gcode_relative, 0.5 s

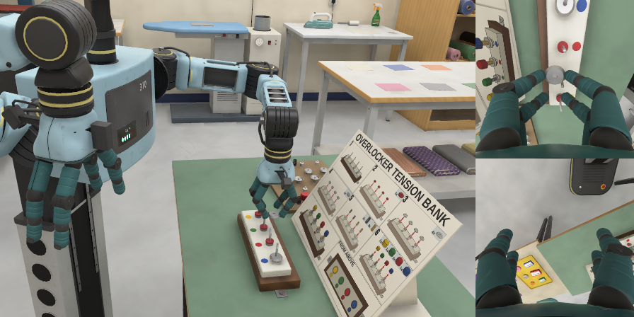R 260 -399 348, 0 0 -100, 0 100 0, 112, tips 19 -66 131, 19 66 131, -19 66 131, -19 -66 131. L 437 60 110, 0 1 -100, -89 -45 0, 24, tips 19 20 131, 19 -20 131, -19 -16 130, -19 17 130. Base. Camera 578 -807 660, -23 87 -44, 96 28 5

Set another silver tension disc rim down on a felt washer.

T1 G91 G1 X-0.1 Y0.3 Z0.1
T2 G91 G1 X1.6 Y-15.1 Z-3.3 A0.0 B0.0 C0.0 S8.9
